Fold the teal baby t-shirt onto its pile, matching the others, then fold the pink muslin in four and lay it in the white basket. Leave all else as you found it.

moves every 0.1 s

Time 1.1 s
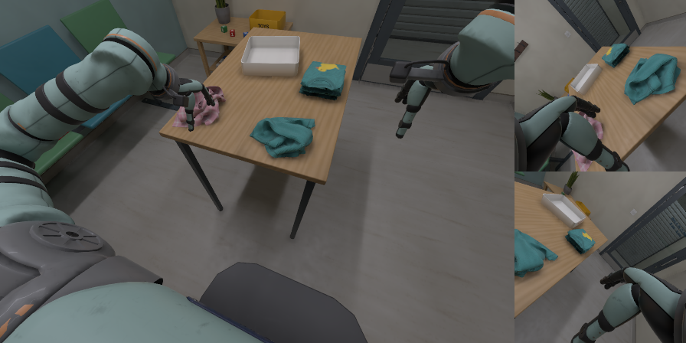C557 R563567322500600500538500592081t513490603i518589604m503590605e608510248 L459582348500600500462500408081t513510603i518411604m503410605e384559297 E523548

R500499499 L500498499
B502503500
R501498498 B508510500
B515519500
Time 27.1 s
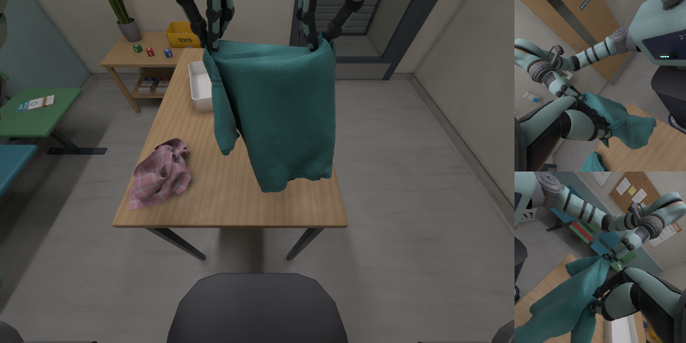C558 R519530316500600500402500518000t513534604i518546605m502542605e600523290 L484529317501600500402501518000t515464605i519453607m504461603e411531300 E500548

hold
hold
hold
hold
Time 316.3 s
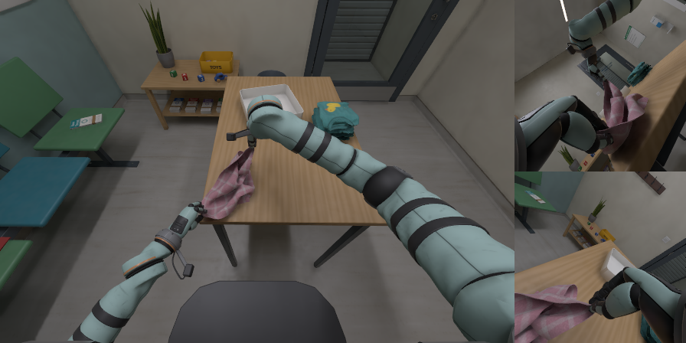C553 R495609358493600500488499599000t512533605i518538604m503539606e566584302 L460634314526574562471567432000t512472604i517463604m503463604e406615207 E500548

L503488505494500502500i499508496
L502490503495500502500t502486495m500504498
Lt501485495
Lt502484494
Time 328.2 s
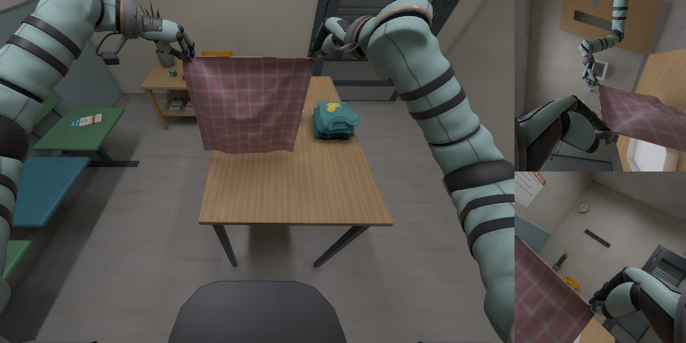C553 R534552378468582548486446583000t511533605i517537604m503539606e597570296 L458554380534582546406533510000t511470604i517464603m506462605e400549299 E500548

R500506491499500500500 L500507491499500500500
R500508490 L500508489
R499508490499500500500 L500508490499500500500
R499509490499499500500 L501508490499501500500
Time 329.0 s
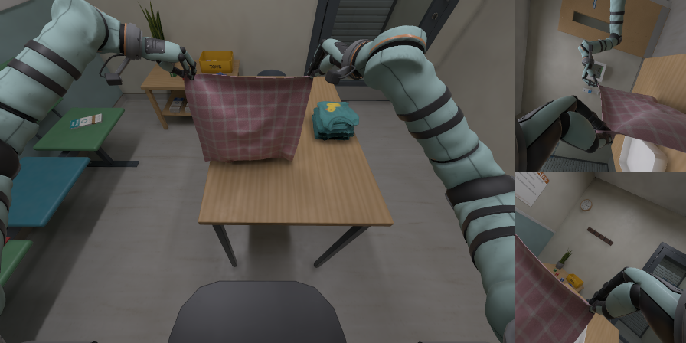C553 R533560370468583545486449585000t511533605i517537604m503539606e600576292 L458563372534583544406533510000t511470604i517464603m506462605e394555294 E500548

R500506487498499500500 L499507488497501501500
R501506487498499499500 L500506487498502501500
R500506487497499499500 L501506486498502501500
R500506487497499499500 L500506487497502501500e495499496
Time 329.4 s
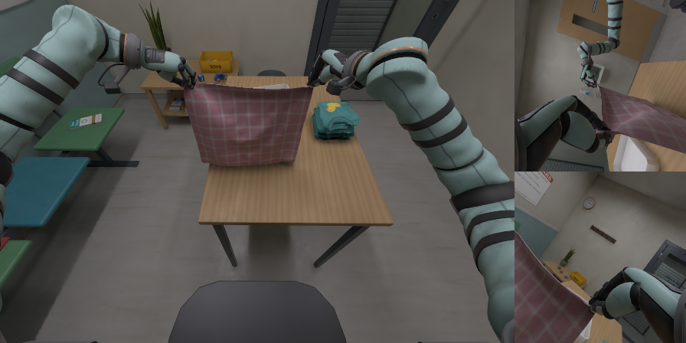C553 R533563365468585541484452586000t511533605i518537604m503539606e602577290 L458566367534585540406533511000t511470604i517464603m506462605e391557292 E500548

R500506487498499500500 L500506487498502501500t504483494i499510495
R500506487498499500500 L500506487498502501500t503484494i499509495
R500506487497499499500 L500506487498502501500t503483493i499510495
R500506486497499499500 L500506486498502501500t503484494i498508496
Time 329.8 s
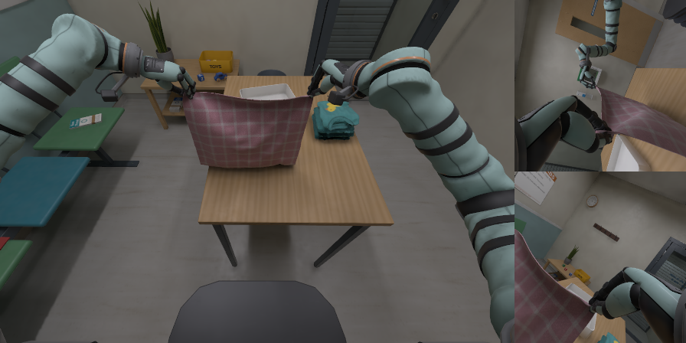C553 R533567360468587538483455588000t511533605i518537604m503539606e604578287 L458569362534587537406532512000t511470604i518464603m506462605e388557289 E500548

R500506487497499499500 L500506486497502501500i498508496
R500506487497499500500 L500506487497502501500t504481492i498510494m498506496
R500506487498498500500 L500506487498502501500t503482493i498509495
R500506487498499499500 L500506487498502501500t503484494i498508496m498505497
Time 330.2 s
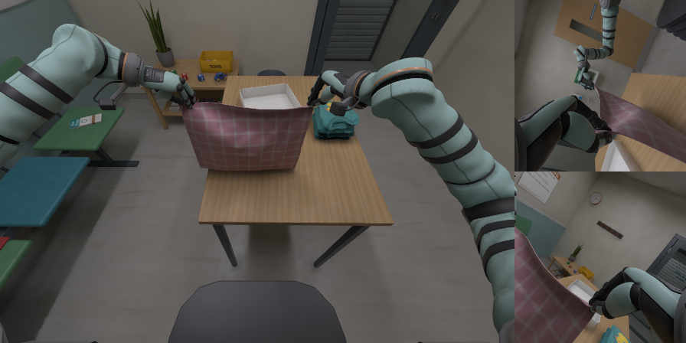C553 R533570355468588534481458589000t511533605i518537604m503539606e607579285 L458572357534588533406531514000t511470604i518464603m506462605e386558287 E500548

R500506487497499499500 L501506487498502501500t503483494i498509495m498506497
R500506488 L500507488498502501500t503484494
R500507489498499500500 L500507489498502501500i499508496
R500507489497499499500 L500507489498502501500i498508496m501505497
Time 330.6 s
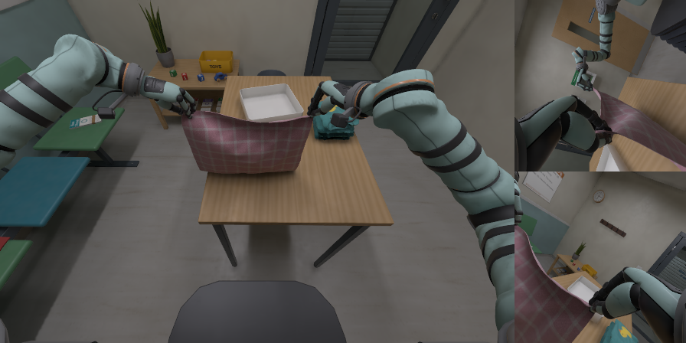C553 R533574350468590531479462590000t511533605i518537604m503539606e608580283 L458576351533590529406530516000t511470604i518464603m503463605e384559285 E500548

R500507489497499499500 L500507489498501501500
R500507489 L500507489497501501500t504485494
R500507489498499500500 L500507489497502501500
R500507490497499499500 L500507490498502501500
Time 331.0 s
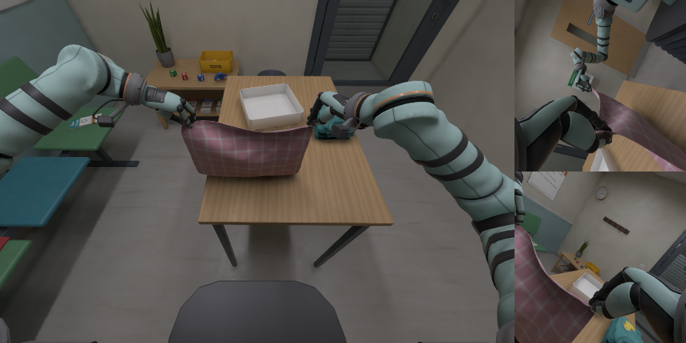C553 R533577346469591528478464591000t511533605i518537604m503539606e610581280 L458580347533591526406529516000t511470604i518464603m503463605e383560283 E500548

R500507490497499499500 L500506490498501501500
R500507489498499500500 L500506489498501501500
R500507489498499500500 L500507489498501501500
R500506489498499499500 L501507489498502501500
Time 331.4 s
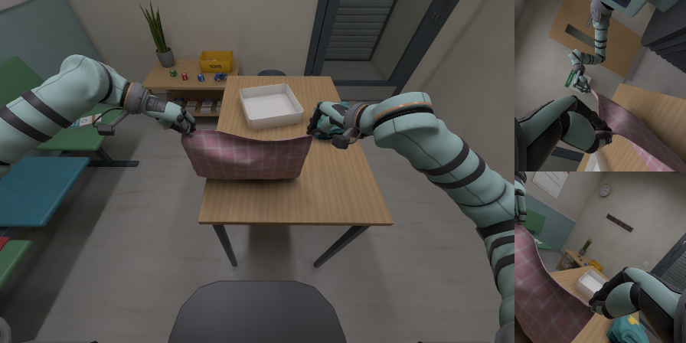C553 R533581341469592524477468592000t511533605i518537604m503539606e611582278 L457584343532592522406528517000t511470604i518464603m503463605e381561281 E500548

R500507489498499499500 L500507489498502500500
R500507490497499500500 L500507489498501500500
R500507490497499500500 L500507490498501501500
R500507489498499499500 L500507490498502501500
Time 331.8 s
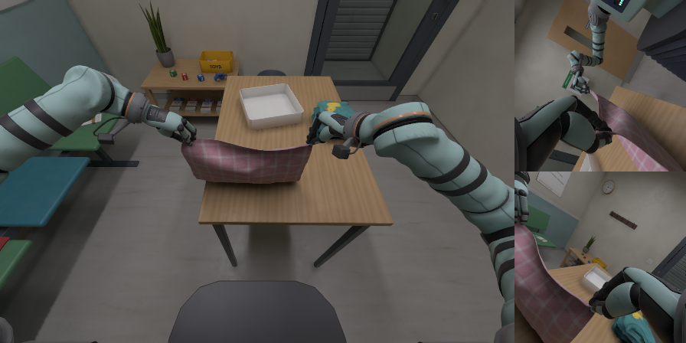C553 R533585337469593520475472593000t511533605i518537604m503539606e613583276 L457588338531593519406528518000t511470604i518464603m503463605e380562279 E500548

R500507489498500499500 L500507489498502501500
R500507490498500499500 L500507489498501501500
R500507490498499499500 L500507490498500501500
R500508490498499499500 L500507490498500501500e498499497
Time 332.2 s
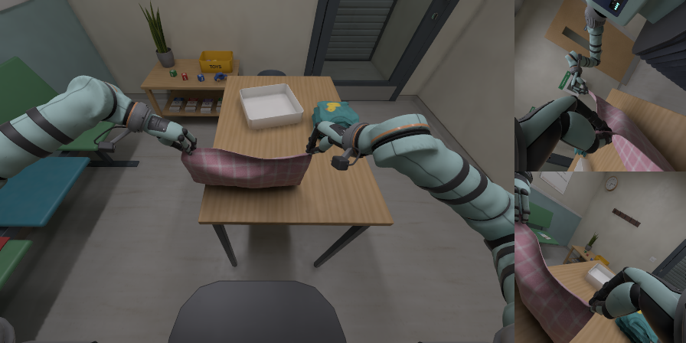C553 R532588333471594518474475593000t511533605i518537604m503539606e614584274 L457591335530594516406527519000t511470604i518464603m503463605e379563277 E500548

R500508490498499499500 L501507490498501501500e498499497
R500507490498499499500 L501508490498501501500
R500508490498500499500 L500508490498501501500
R500508490498500499500 L500508490498501501500
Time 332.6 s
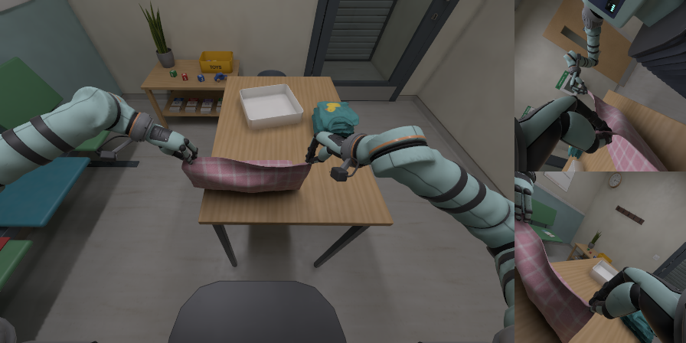C553 R532593328472595514473478594000t511533605i518537604m503539606e614585272 L457596330529595513405526519000t511470604i518464603m503463605e378563275 E500548

R500508490498499499500 L500508490498500501500
R500508490498499499500 L500507490498500501500
R500507490498499499500e499506495 L500507490498501501500
R500507490498500499500 L500508490498501501500
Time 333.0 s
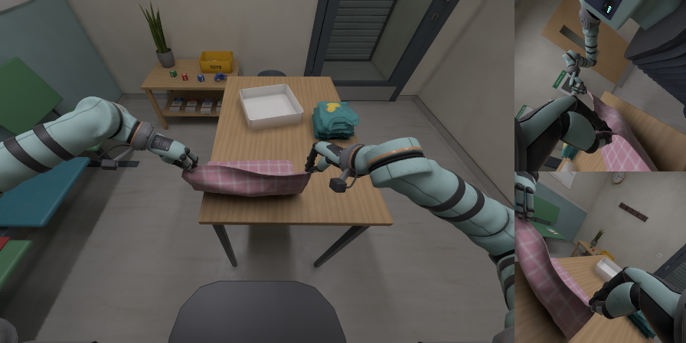C553 R532597324473596511472481594000t511533605i518537604m503539606e615587270 L457600326528596510405526519000t511470604i518464603m503463605e377564274 E500548

R500508490498500499500 L500508490498501501500
R500508490498499499500 L500508490498501501500
R500507491498499499500 L500507491
R500504494 L501503494499500501500
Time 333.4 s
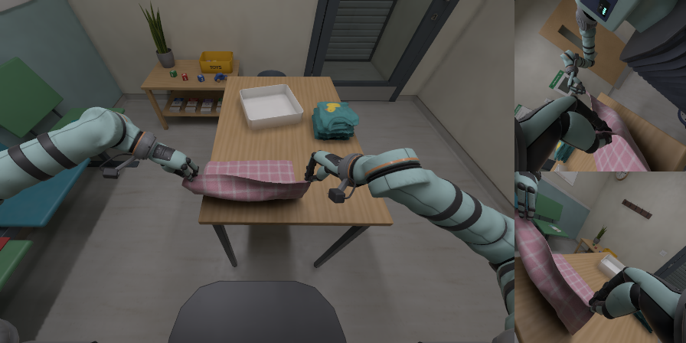C553 R532601321475596508471484594000t511533605i518537604m503539606e615589267 L457604322527596507405525519000t511470604i518464603m503463605e376565272 E500548

hold
hold
L500499499
hold
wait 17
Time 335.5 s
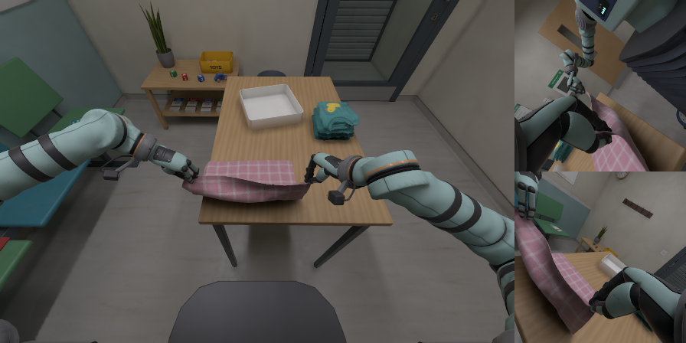C553 R532602320475596508471484594000t511533605i518537604m503539606e615589267 L457604322526596506405524519000t511470604i518464603m503463605e376565272 E500548

R500499505500501500500 L500499504501500500500
R499500511499502500500 L500500510502500500500
R499501513499502500500 L500501512502499500500
R500501513500502500500 L499501512502499500500
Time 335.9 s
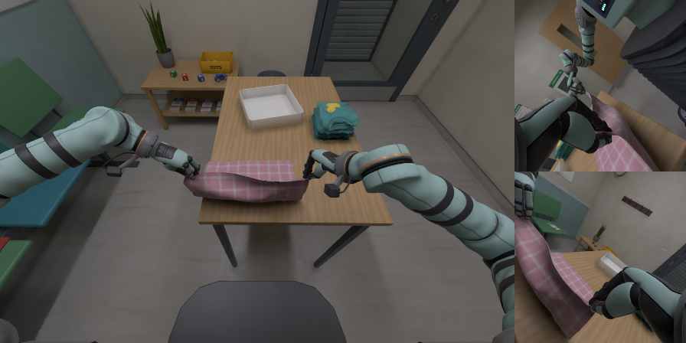C553 R532602324475596507472485595000t511533605i518537604m503539606e613589270 L457605325526596508405524519000t511470604i518464603m503463605e377567274 E500548

R500501512500502499500 L499501511503500500500
R500501512499502499500 L500500510503500500500
R499501512499503500500 L500500511503499500500
R499501512500503500500 L500500511
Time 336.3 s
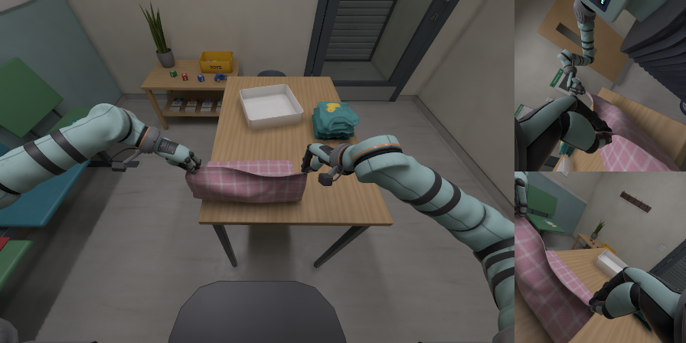C553 R532603329476597507475487596000t511533605i518537604m503539606e611589273 L457606330526596511405524520000t511470604i518464603m503463605e379568276 E500548

R500501512500502499500 L499501512502499500500
R500502513499502499500 L499502512502499501500
R500503513499503499500 L500503511502499501500
R500503512499503499500 L500503511502499500500
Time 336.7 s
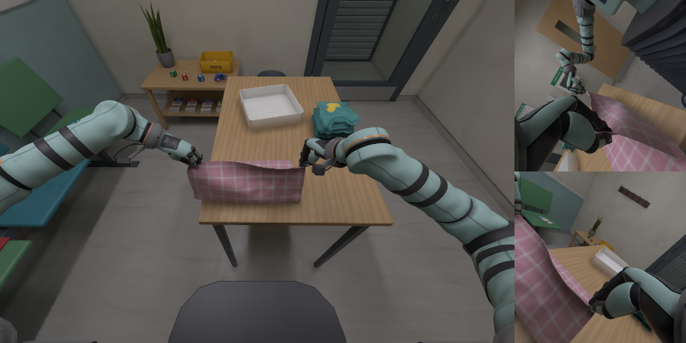C553 R531605335477597507479488597000t511533605i518537604m503539606e608590276 L456607336526596514404523519000t511470604i518464603m503463605e382570278 E500548

R499502512499503499500 L499502512503500500500
R499502513499502500500 L500502512503500501500
R500503513499502500500 L500503512502499501500
R500503512499503499500 L500503511502499501500
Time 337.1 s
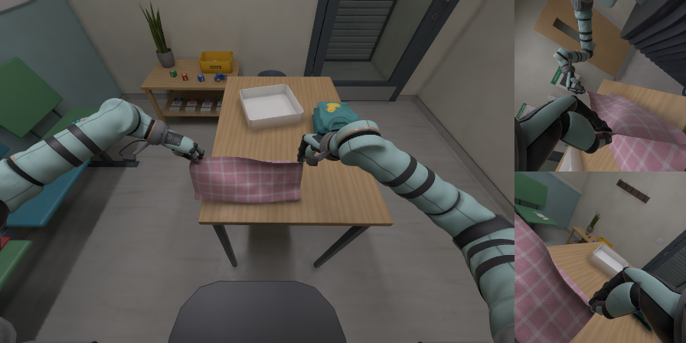C553 R531607342478597505482491598000t511533605i518537604m503539606e605590279 L456609343525595518404521519000t511470604i518464603m503463605e384571281 E500548

R500502512499503499500 L500502511
R500503512498503499500 L499503511502499500500
R499505512498502499500 L499505511502499501500
R499507511498502499500 L499506510502500501500
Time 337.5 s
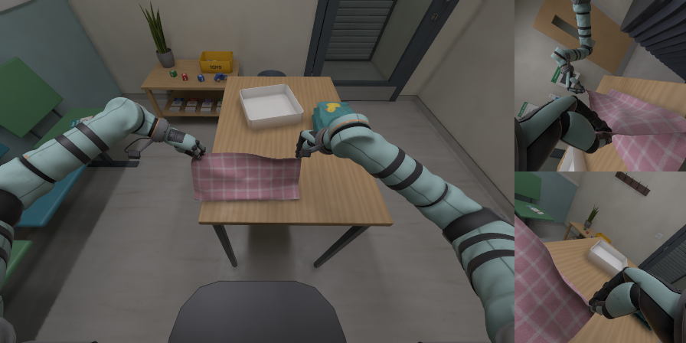C553 R531609348480598503486494599000t511533605i518537604m503539606e602590282 L456612348524595520404520519000t511470604i518464603m503463605e387573283 E500548

R500508510498503499500 L500507509
R500508510498503500500 L500508509501500501500
R500508510498502500500 L500508509501499502500
R500508510499502499500 L500508509
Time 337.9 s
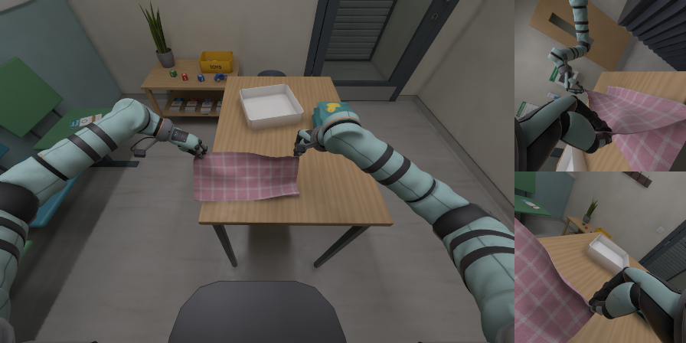C553 R531613352481598501489497599000t511533605i518537604m503539606e599590284 L456615352523595521404519519000t511470604i518464603m503463605e391575286 E500548

R500508510499503499500 L500508509502500501500
R500508511498503499500 L500507510502500501500
R500508511498502499500 L500507510
R499509510498502499500 L499508509501499501500
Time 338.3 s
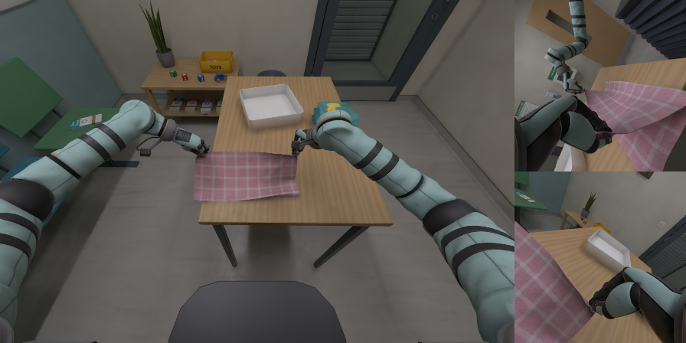C553 R531618358482598498493501600000t511533605i518537604m503539606e595591287 L455620358522595523403518519000t511470604i518464603m503463605e395577289 E500548

R500510508498502499500 L500509507501500502500
R500510506498502499500 L500509505
R500510505498502499500 L500509505501501501500
R500510506499502499500 L500509505e508501506
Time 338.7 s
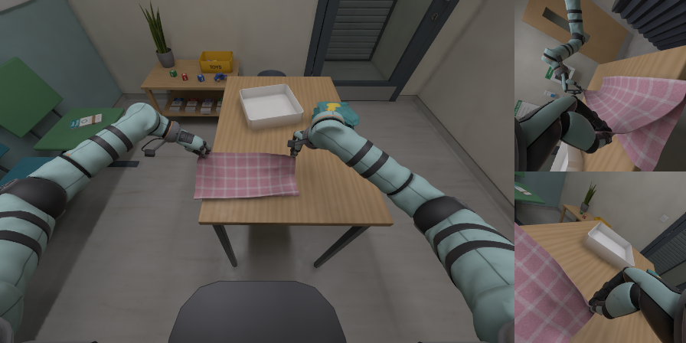C553 R530623361484599495496505600000t511533605i518537604m503539606e591591288 L455625361520595523403516520000t511470604i518464603m503463605e398579290 E500548

R500511506499502499500 L500509505501501502500
R500511505498502499500 L500509505
R500511505498502499500 L500509505
R500511506498501499500 L500510505500500501500
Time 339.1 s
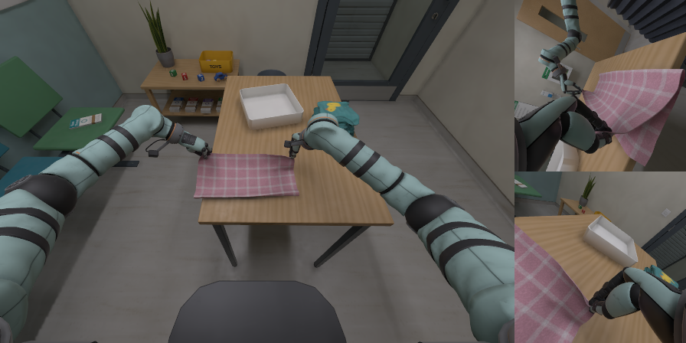C553 R530629364485599492499508600000t511533605i518537604m503539606e588592289 L455629363519595524403514521000t511470604i518464603m503463605e402579293 E500548

R500510506498501499500 L499509505500501502500
R500510505499502499500 L500508504
R500506503 L500504502501500501500
hold
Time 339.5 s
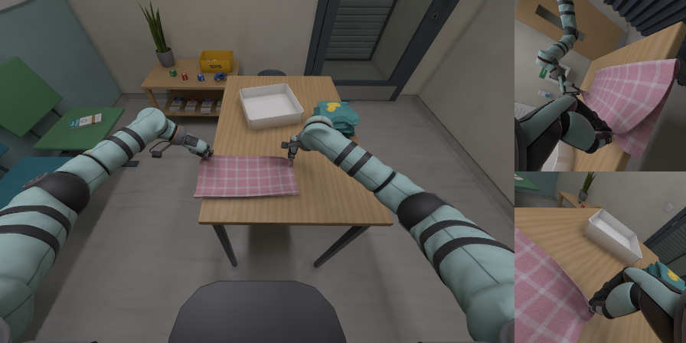C553 R530633366486599490501510600000t511533605i518537604m503539606e585592290 L455633366518596523403513522000t511470604i518464603m503463605e406580294 E500548

R500498498500500500500 L500498498
hold
hold
hold
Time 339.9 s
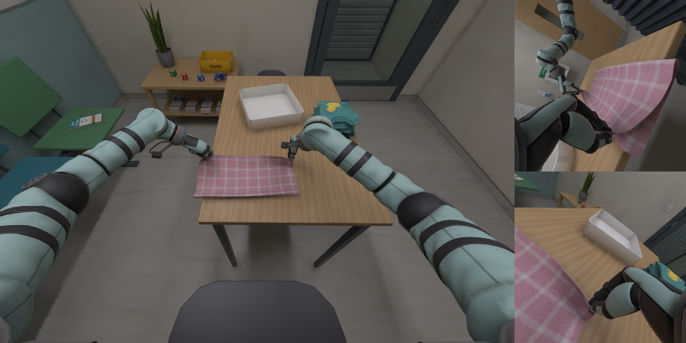C553 R530633367486599490501510600000t511533605i518537604m503539606e585592291 L454633366517596524403512522000t511470604i518464603m503463605e406580294 E500548

R501491494502499501500 L501492494499500499500
R501483488504497501500 L501485490
R501480485505496501500 L501482488499499498500t504483494i498509495m501506497
R500480484505497502500 L501482487498499498500t504479492i498511494m501507496
